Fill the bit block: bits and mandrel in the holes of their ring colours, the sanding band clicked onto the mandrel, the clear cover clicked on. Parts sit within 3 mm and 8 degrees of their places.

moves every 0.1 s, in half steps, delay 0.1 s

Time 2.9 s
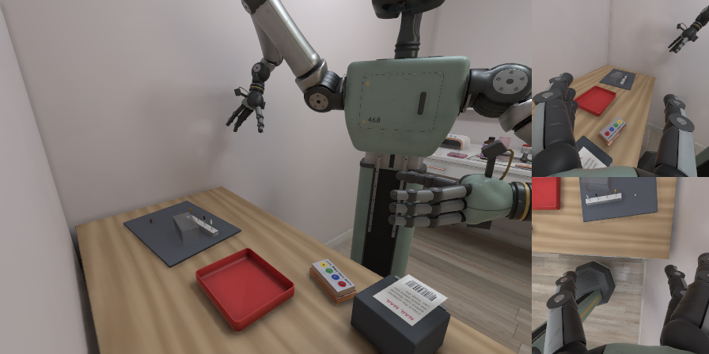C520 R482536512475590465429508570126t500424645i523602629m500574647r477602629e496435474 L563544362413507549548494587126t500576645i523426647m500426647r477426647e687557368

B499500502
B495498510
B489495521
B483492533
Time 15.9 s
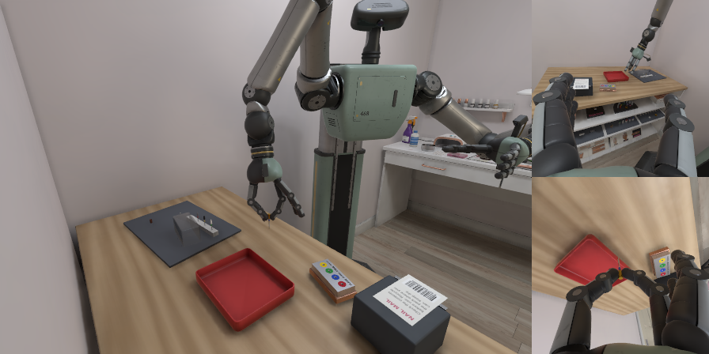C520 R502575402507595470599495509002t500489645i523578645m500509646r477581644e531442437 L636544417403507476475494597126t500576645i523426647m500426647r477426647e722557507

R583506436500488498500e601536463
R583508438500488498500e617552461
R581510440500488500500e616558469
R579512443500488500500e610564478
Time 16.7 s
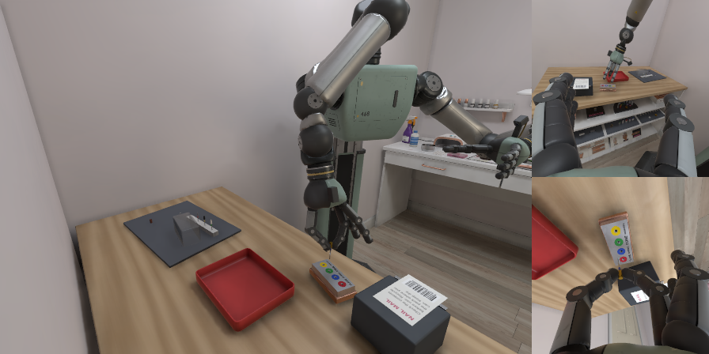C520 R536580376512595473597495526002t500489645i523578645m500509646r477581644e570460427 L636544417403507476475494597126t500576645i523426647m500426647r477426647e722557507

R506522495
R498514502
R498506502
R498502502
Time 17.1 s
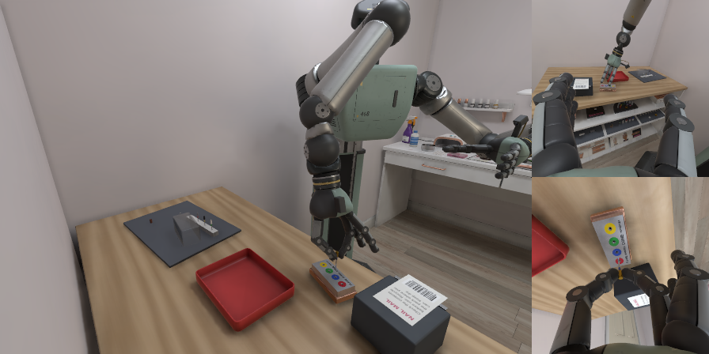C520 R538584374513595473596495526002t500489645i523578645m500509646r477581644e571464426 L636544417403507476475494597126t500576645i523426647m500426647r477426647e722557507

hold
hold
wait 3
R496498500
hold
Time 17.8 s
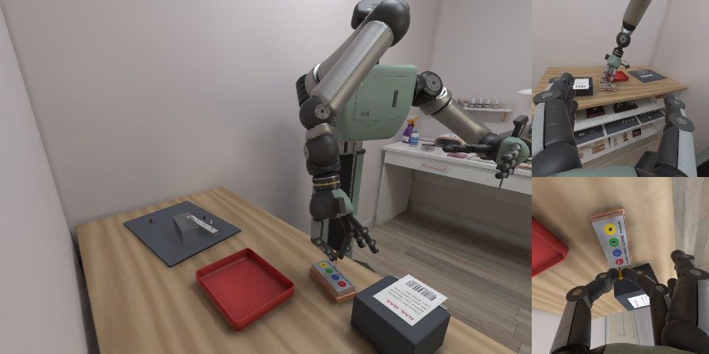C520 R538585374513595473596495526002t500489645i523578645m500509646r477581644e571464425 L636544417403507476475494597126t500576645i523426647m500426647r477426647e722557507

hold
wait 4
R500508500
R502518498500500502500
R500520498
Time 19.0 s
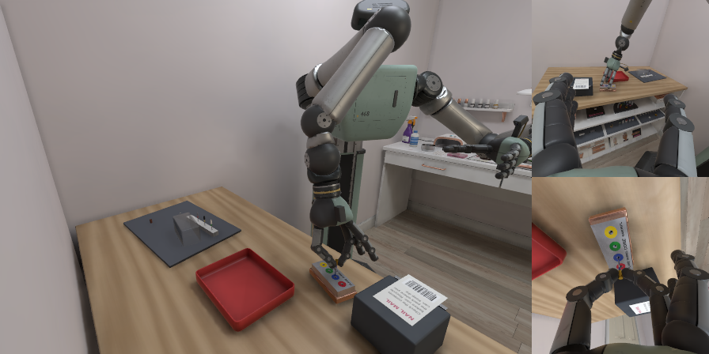C520 R538589373512596473596496526002t500489645i523578645m500509646r477581644e571468423 L636544417403507476475494597126t500576645i523426647m500426647r477426647e722557507

R498512502e511526493
R498510502e508518495
R498506502
R498502502
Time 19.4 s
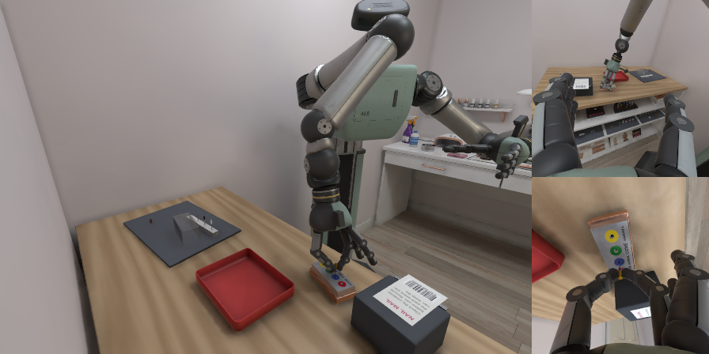C520 R538592373512596473596496526002t500489645i523578645m500509646r477581644e573472422 L636544417403507476475494597126t500576645i523426647m500426647r477426647e722557507

hold
R498500502500502500500
hold
hold
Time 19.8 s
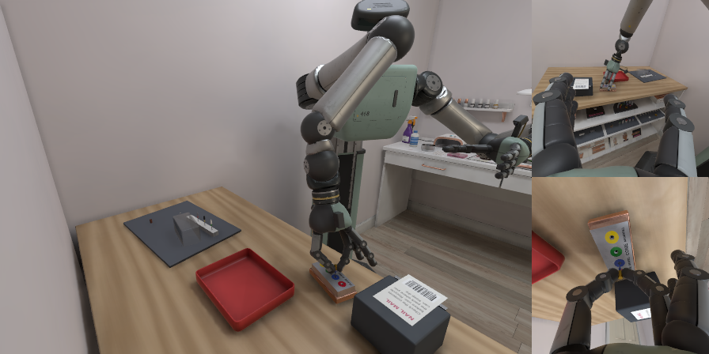C520 R538593373512595473596496526002t500489645i523578645m500509646r477581644e573473422 L636544417403507476475494597126t500576645i523426647m500426647r477426647e722557507

Rt500505498m500493497
Rt500502499m500498499
Rt500499500m500501500
hold
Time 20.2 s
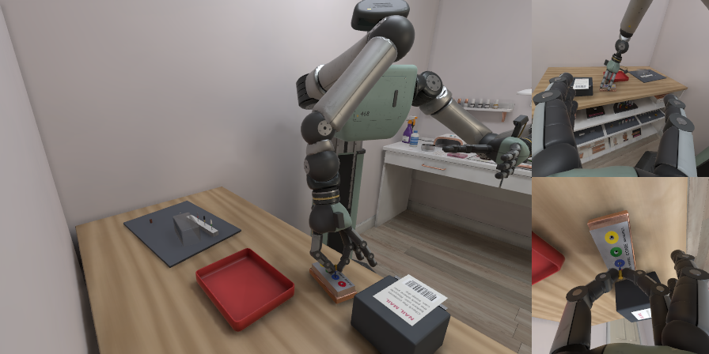C520 R538593373512595473597496526003t500489645i523578645m500510647r477581644e573473422 L636544417403507476475494597126t500576645i523426647m500426647r477426647e722557507

Rt500499500
Rt500499500m500501500
Rt500497500m500503500
Rt500496500m500503500
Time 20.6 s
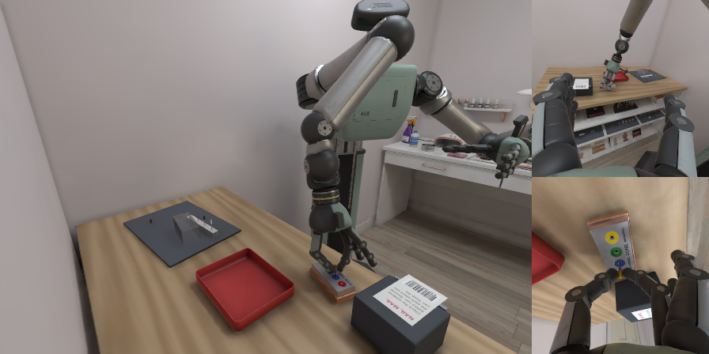C520 R538593373511595473597496526006t500487645i523578645m500511647r477581644e573473422 L636544417403507476475494597126t500576645i523426647m500426647r477426647e722557507

Rt500497500i500506497m500503500r500505497
Ri500515492r500513492
R500496502i500517491r500517489
R500488502i500516490
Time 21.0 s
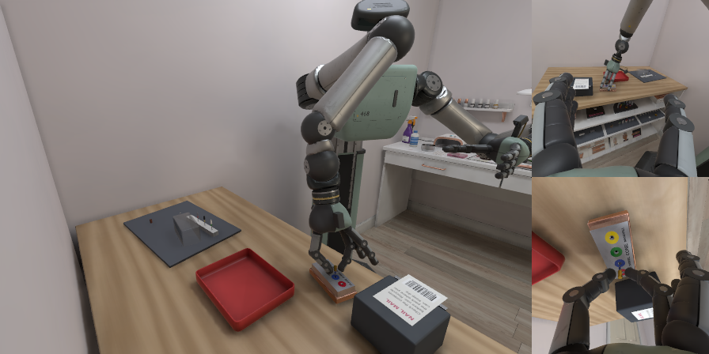C520 R538593373511595473597496526012t500484645i523587641m500514647r477588640e573473422 L636544417403507476475494597126t500576645i523426647m500426647r477426647e722557507

R498478502i500511492r500510492
R492462505500502500500i500507494r500506495
R485450511500506500500
R463454530500512500500i500503497r500502498
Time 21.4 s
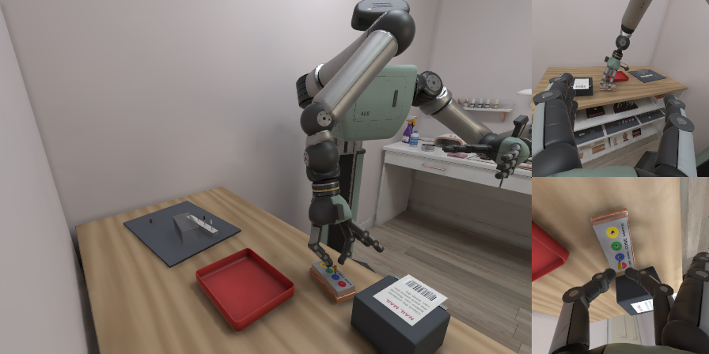C520 R537586374511595472597496524012t500484645i523600632m500514647r477601631e574469424 L636544417403507476475494597126t500576645i523426647m500426647r477426647e722557507

R438466550498518500500i500504497r500501499
R421474559498522498500
R415480564500524498500
R414488566500524500500i500501499
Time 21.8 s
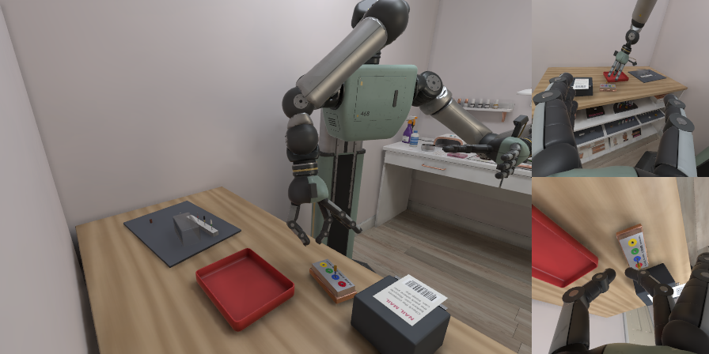C520 R523579384508595470599495510012t500484645i523602629m500514647r477602629e570463426 L636544417403507476475494597126t500576645i523426647m500426647r477426647e722557507

R416490566500524500500e443484493
R416492566500524500500e437486494
R414494566500524500500e433492492
R414496566498522500500e431496492
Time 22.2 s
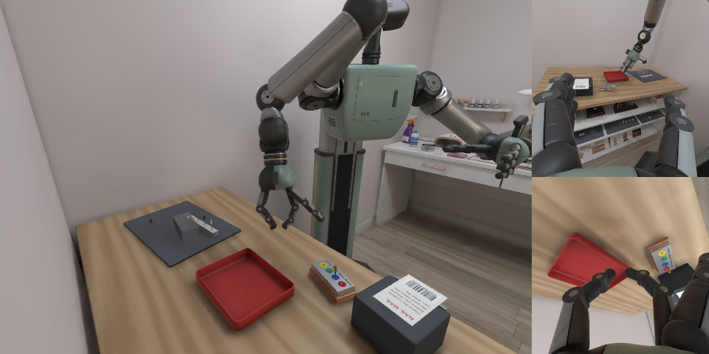C520 R505578399502595469600495492012t500484645i523603629m500514647r477602629e557459424 L636544417403507476475494597126t500576645i523426647m500426647r477426647e722557507

R414496566498522502500e427496497
R414498566500524502500
R414498566500524500500
R414502568500524500500
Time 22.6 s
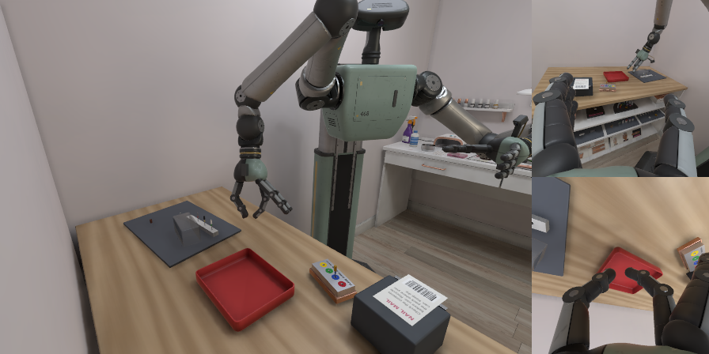C520 R486577413496595468597495475012t500484645i523603629m500514647r477602629e540458423 L636544417403507476475494597126t500576645i523426647m500426647r477426647e722557507

R414504566500524500500
R414504566498524500500
R416506566498524500500
R416508568500524502500
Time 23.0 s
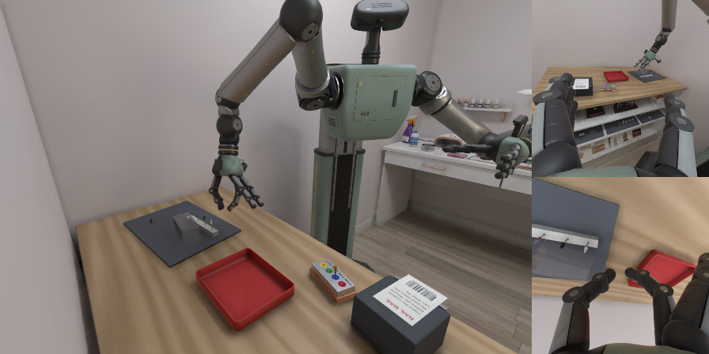C520 R467578427492594468591494458012t500484645i523603629m500514647r477602629e521460425 L636544417403507476475494597126t500576645i523426647m500426647r477426647e722557507

R418510566500524502500
R421512563498522500500
R427516559498522500500
R440520548500518500500
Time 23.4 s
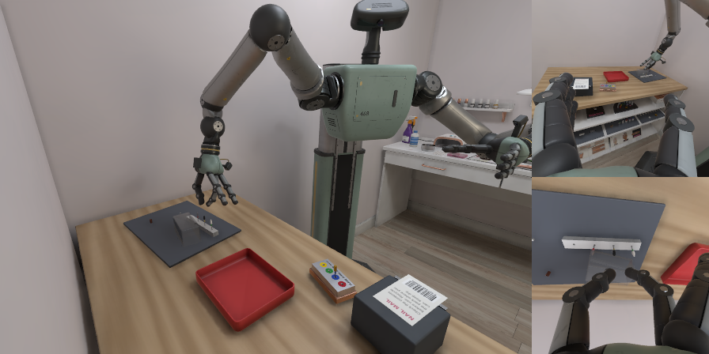C520 R449581441486594470582494443012t500484645i523603629m500514647r477602629e504464430 L636544417403507476475494597126t500576645i523426647m500426647r477426647e722557507

R457524534500514502500
R480526518500508502500
R495524509
R500514504
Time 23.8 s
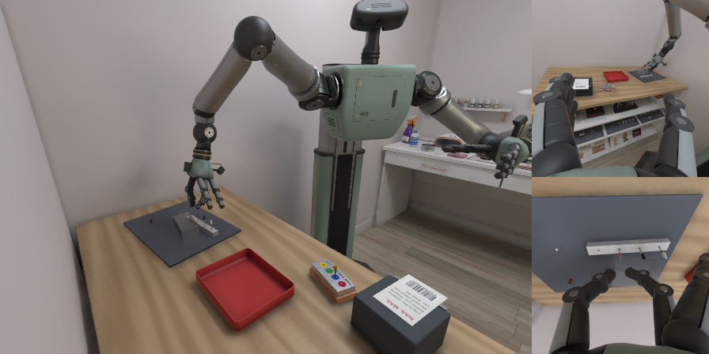C520 R441587447484594471577494436012t500484645i523603629m500514647r477602629e494469434 L636544417403507476475494597126t500576645i523426647m500426647r477426647e722557506

R502506502
hold
hold
hold
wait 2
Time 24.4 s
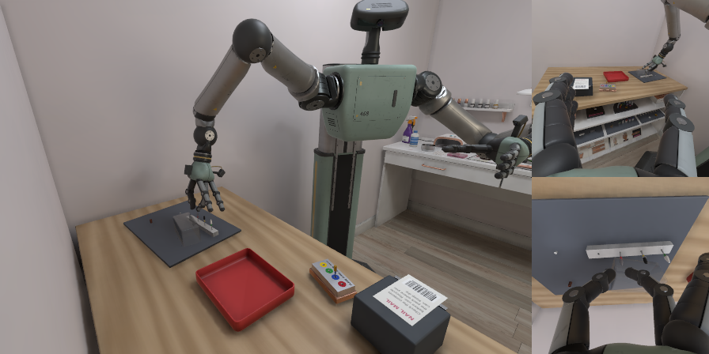C520 R441589447483594471577494436012t500484645i523603629m500514647r477602629e493471434 L636544417403507476475494597126t500576645i523426647m500426647r477426647e722557506

R504498502
hold
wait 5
R502504500
R504512498498500500500
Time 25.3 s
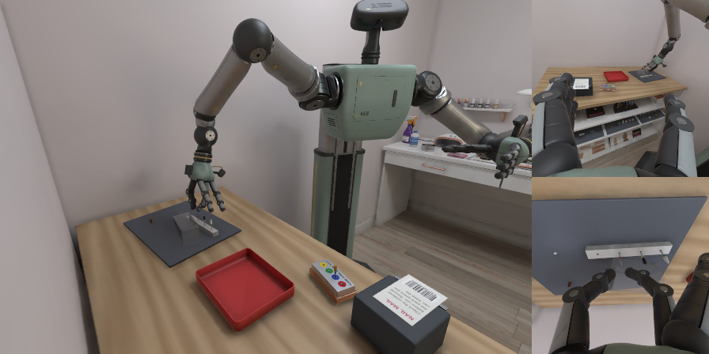C520 R441589447483594471577494436012t500484645i523603629m500514647r477602629e493470434 L636544417403507476475494597126t500576645i523426647m500426647r477426647e722557506

R504518500
R502520502
R500516502
R502510500
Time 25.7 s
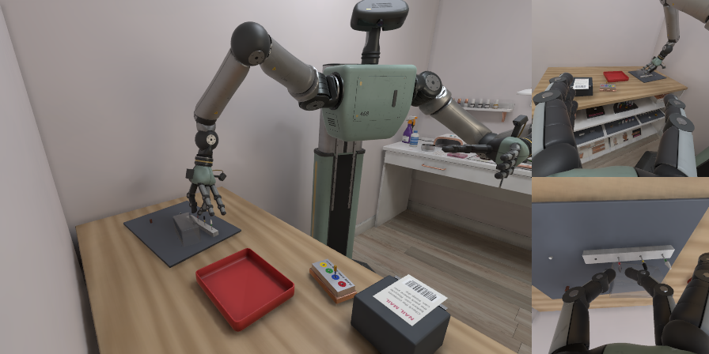C520 R442593446483594471577494436012t500484645i523603629m500514647r477602629e491472434 L636544417403507476475494597126t500576645i523426647m500426647r477426647e722557506

R502506502
hold
hold
R500498502
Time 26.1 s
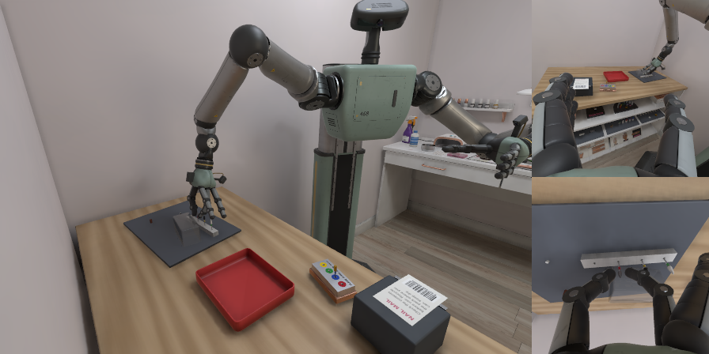C520 R442595446483594470577494436012t500484645i523603629m500514647r477602629e490474435 L636544417403507476475494597126t500576645i523426647m500426647r477426647e722557506

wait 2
Rt500502500m500498500
Rt500505500m500495500
Rm500495500
Rt500505500m500495500
Rt500505500m500495500
Rt500503500m500497500
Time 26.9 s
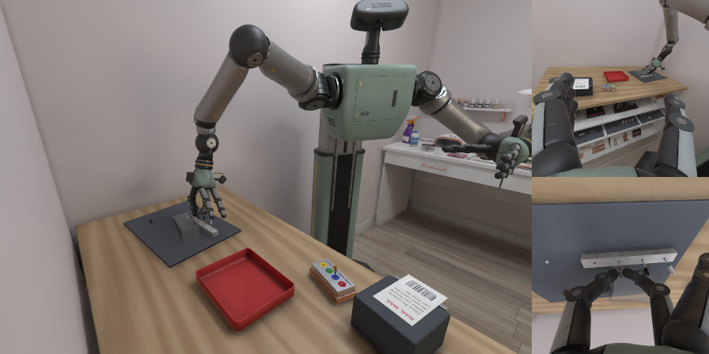C520 R442595446483594471577494436004t500488645i523603629m500510647r477602629e490474435 L636544417403507476475494597126t500576645i523426647m500426647r477426647e722557506

Rt500503498i500499501m500494497r500499501
Rt500505497i500494505m500489495r500494505
Rm500489495
Rt500507497i500494505r500494505
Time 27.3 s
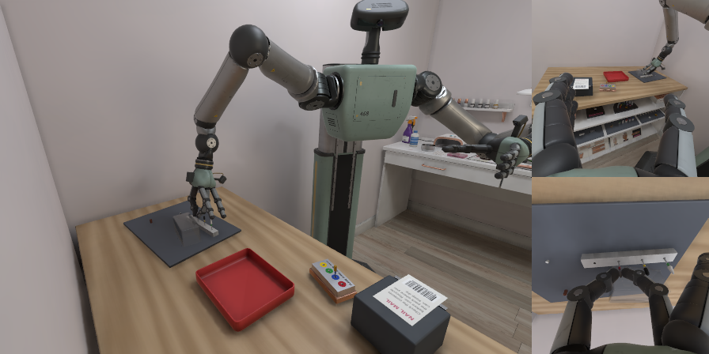C520 R442595446483594471577494436001t500489645i523601630m500508647r477601631e490474435 L636544417403507476475494597126t500576645i523426647m500426647r477426647e722557506

Ri500494505r500494505
Ri500494505r500493505
Ri500493505r500493505
hold
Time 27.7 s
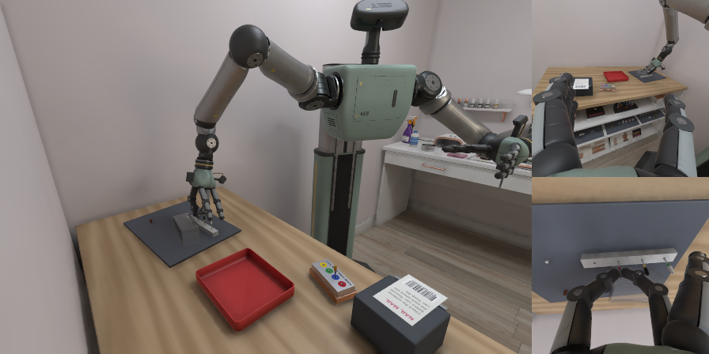C520 R442595446483594470577494436000t500490645i523594636m500508647r477593637e490474435 L636544417403507476475494597126t500576645i523426647m500426647r477426647e722557506

R500494502r500494504
R500488502i500496502
R502478502i500496503r500497502
R502468502i500495503
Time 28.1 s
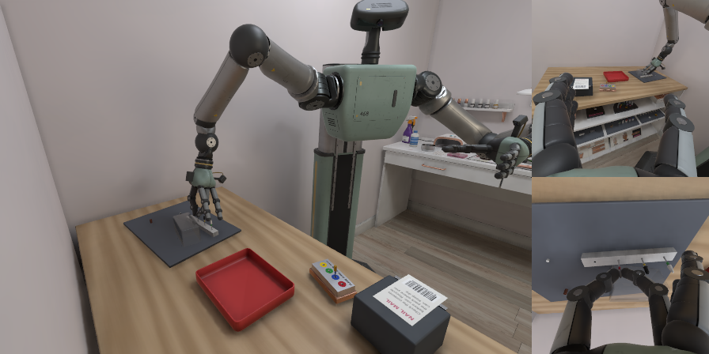C520 R441594446483594471577494436000t500490645i523588640m500508647r477586642e491473434 L636544417403507476475494597126t500576645i523426647m500426647r477426647e722557506

R500464502
R500466502i500501499r500501499
R502470502i500500499e512476503
R502476502i500499500r500500499e510482501
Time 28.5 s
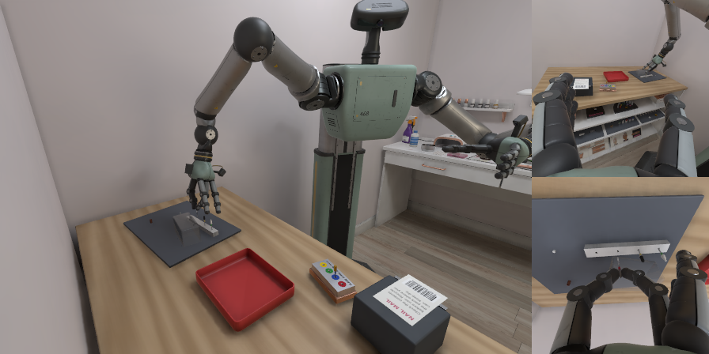C520 R441587446483594470577494436000t500490645i523584643m500508647r477585642e494469434 L636544417403507476475494597126t500576645i523426647m500426647r477426647e722557506

R500486502i500497502r500498501
Ri500495502r500496502
Ri500496502r500495503
hold
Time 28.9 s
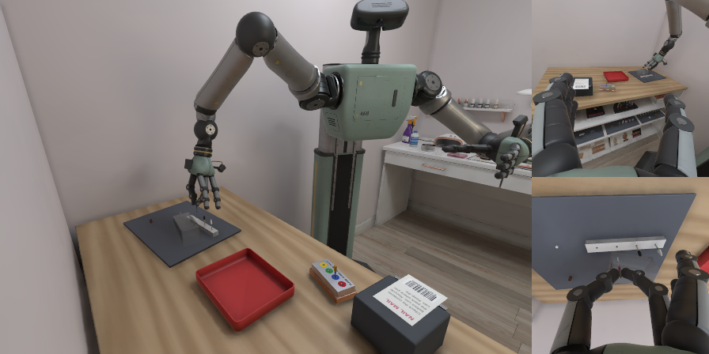C520 R442584446483594470577494436000t500490645i523582644m500508647r477584642e495467434 L636544417403507476475494597126t500576645i523426647m500426647r477426647e722557507

R502496502i500498501
R506484499500498500500
R511472493500496500500
R530472479500490500500
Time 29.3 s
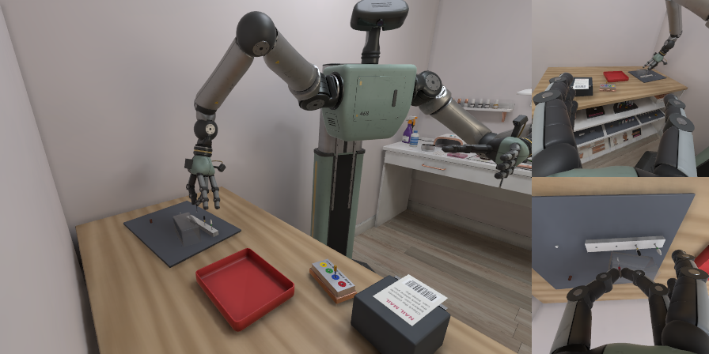C520 R442583446483594470577494437000t500490645i523578645m500508647r477580645e496466434 L636544417403507476475494597126t500576645i523426647m500426647r477426647e722557507

R549476465500484500500
R566480450500478498500
R575482441500474498500
R581482438502472498500
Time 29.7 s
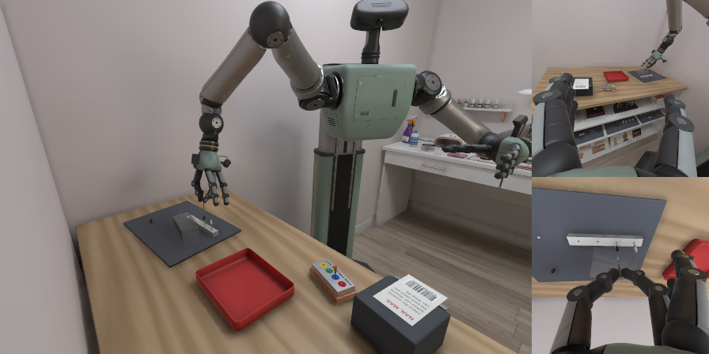C520 R451578438487594469584494445000t500490645i523578645m500508647r477580645e505462430 L636544417403507476475494597126t500576645i523426647m500426647r477426647e722557506

R581484438502474500500
R581486438500474500500
R579486441500474498500
R579488439500472498500
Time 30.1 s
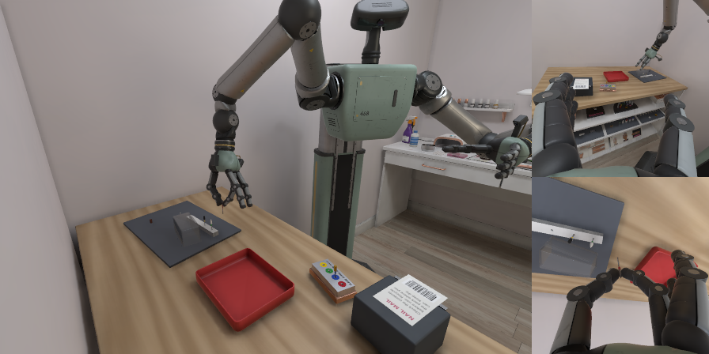C520 R469575424493595468593494463000t500490645i523578645m500508647r477580645e523458426 L636544417403507476475494597126t500576645i523426647m500426647r477426647e722557507

R579490439500474498500
R581490438500474498500
R579492439500474498500
R581494436500472498500
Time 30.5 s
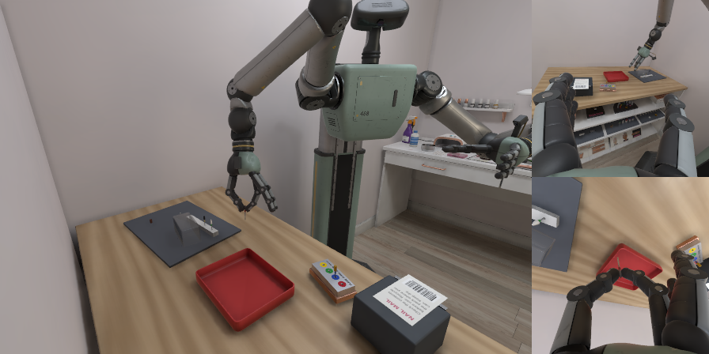C520 R487572411501595468598493482000t500490645i523578645m500508647r477580645e540457424 L636544417403507476475494597126t500576645i523426647m500426647r477426647e722557507

R579496439500472498500
R579498439500474498500e559504505
R579498437500474500500e555504507
R579500437500474500500
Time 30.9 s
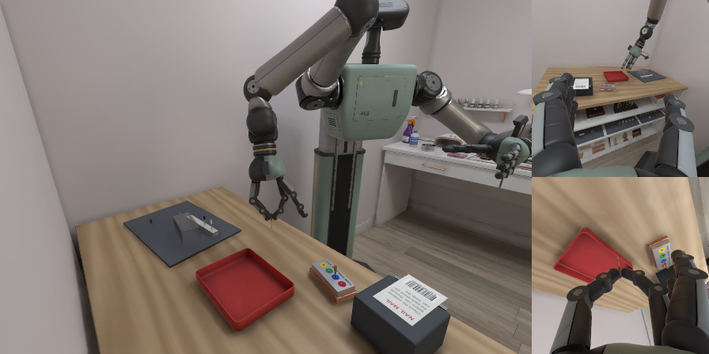C520 R504572397508595469600493503000t500490645i523578645m500508647r477580645e554457425 L636544417403507476475494597126t500576645i523426647m500426647r477426647e722557507

R579502439500474498500
R579504439500474498500
R577504437500474498500
R575506441500474498500
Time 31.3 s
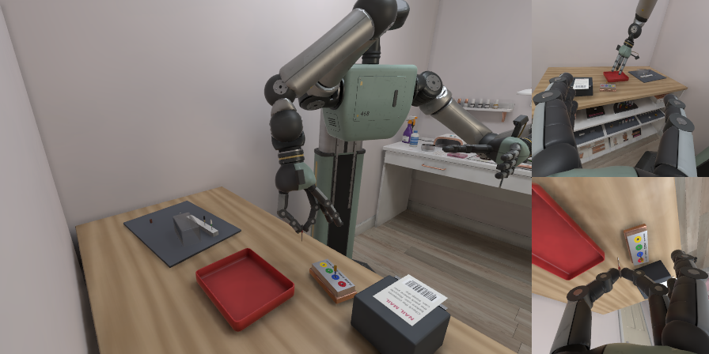C520 R522572382514595472597492522000t500490645i523578645m500508647r477580645e564459426 L636544417403507476475494597126t500576645i523426647m500426647r477426647e722557507

R571508445498476498500
R556512455498480498500
R541518466500484498500
R522522482
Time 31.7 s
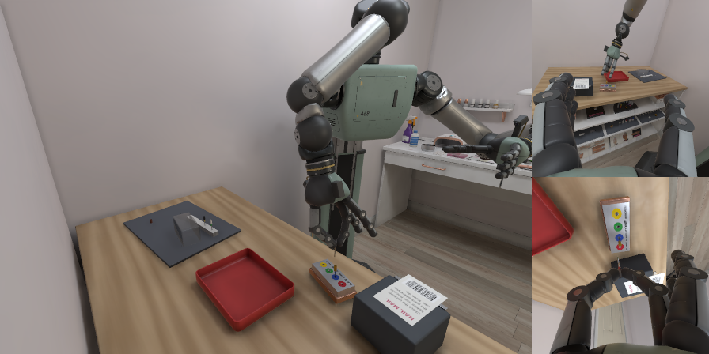C520 R537575370519595475592492539000t500490645i523578645m500508647r477580645e570464425 L636544417403507476475494597126t500576645i523426647m500426647r477426647e722557507

R506520495
R498514502
hold
R498500502
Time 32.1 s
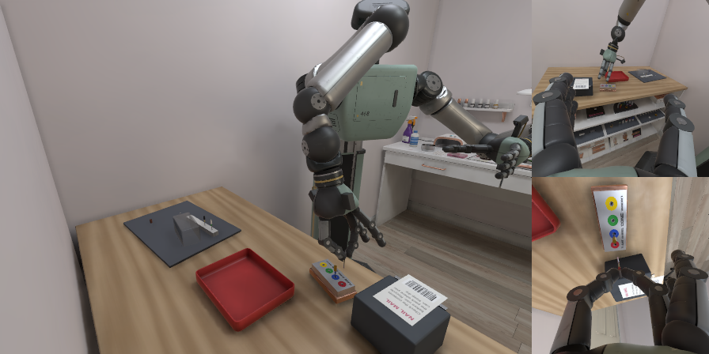C520 R541579368521595476590491542000t500490645i523578645m500508647r477580645e570467423 L636544417403507476475494597126t500576645i523426647m500426647r477426647e722557507

hold
R498500502
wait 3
R498498502
R496498502
hold
hold
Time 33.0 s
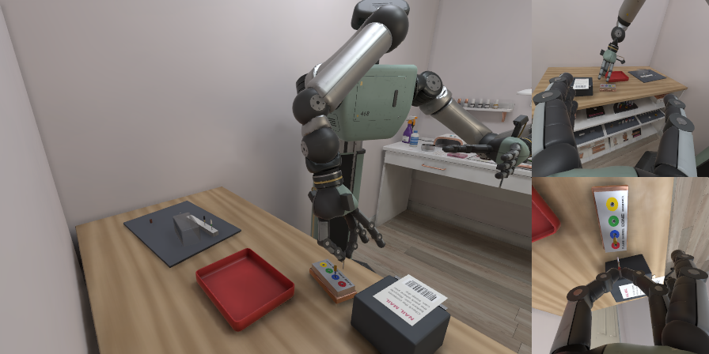C520 R540579368521595476590491542000t500490645i523578645m500508647r477580645e569467423 L636544417403507476475494597126t500576645i523426647m500426647r477426647e722557507

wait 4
R500514500500500502500
R502528500502500504500
R502534500
R500530500
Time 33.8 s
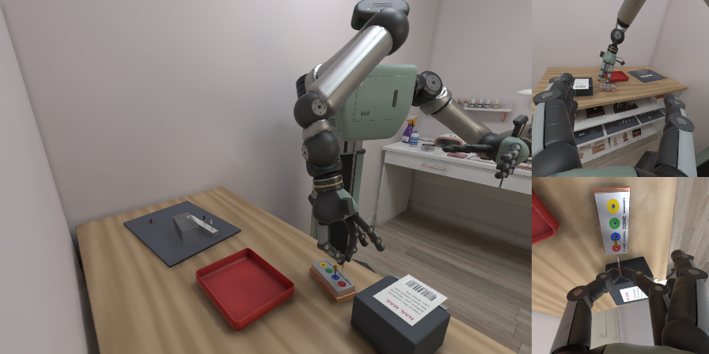C520 R540583368519595477590492542000t500490645i523578645m500508647r477580645e570469422 L636544417403507476475494597126t500576645i523426647m500426647r477426647e722557507

R498526502
R498518502
R498514504
R498514502
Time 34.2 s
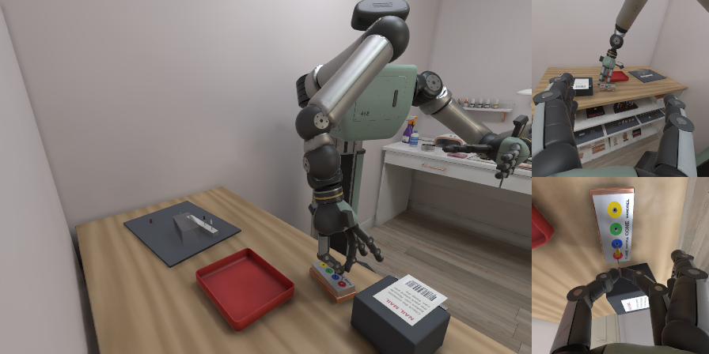C520 R540588367519596477590492542000t500490645i523578645m500508647r477580645e570473421 L636544417403507476475494597126t500576645i523426647m500426647r477426647e722557507

R498512502
R498512502
R498510502e508522495
R498506502e512522497
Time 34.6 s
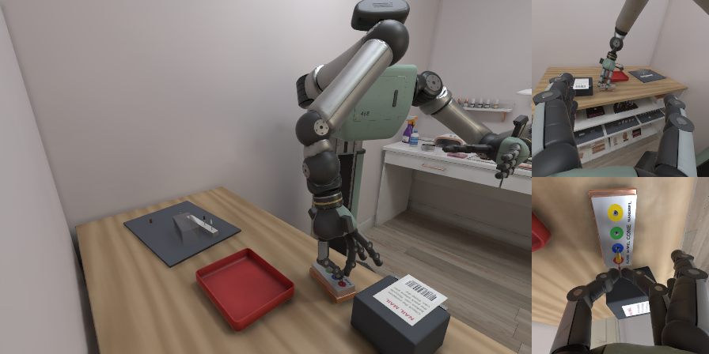C520 R541592367519595477590492542000t500490645i523578645m500508647r477580645e569475420 L636544417403507476475494597126t500576645i523426647m500426647r477426647e722557507

R498502502e506514497
R498500502
R498500502
hold
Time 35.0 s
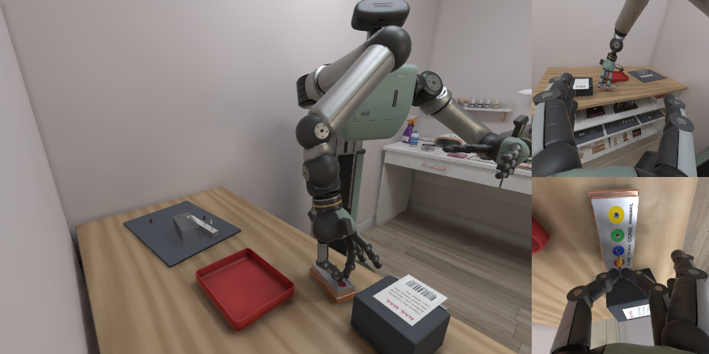C520 R540593367519595477590492542000t500490645i523578645m500508647r477580645e571478419 L636544417403507476475494597126t500576645i523426647m500426647r477426647e722557507

hold
Rt500504498m500492496
Rt500502500m500497499
Rt500499500m500501500
hold
Rt500499500m500501500
